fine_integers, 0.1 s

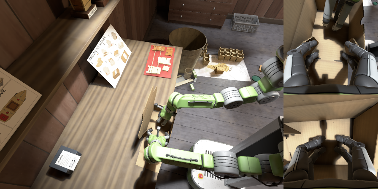R 569 -28 23, 28 4 -96, -9 -99 -7, 26, tips 18 -21 146, 18 21 147, -18 17 146, -18 -22 147. L 563 93 50, 2 -64 -77, -100 -3 0, 72, tips 19 44 146, 18 -44 147, -18 -44 146, -18 42 147. Base. Camera 539 446 996, 17 -54 -83, -96 -26 -3
56880,-2793,2327,-30538,1456,-4256,2574,1848,-2077,14637,1842,2097,14669,-1842,1749,14562,-1842,-2196,14674,56285,9263,4975,18497,-17917,6789,7213,1881,4422,14622,1842,-4391,14659,-1842,-4377,14641,-1842,4170,14692,0,0,0

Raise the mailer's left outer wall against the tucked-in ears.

56851,-2924,876,-30525,1425,-4301,2586,1853,-2097,14642,1842,2069,14604,-1842,3470,15001,-1842,-2110,14637,56163,13127,4915,18500,-17909,6777,7364,1908,4400,14635,1842,-4518,14655,-1842,-4393,14614,-1842,4621,14590,14,-1,1
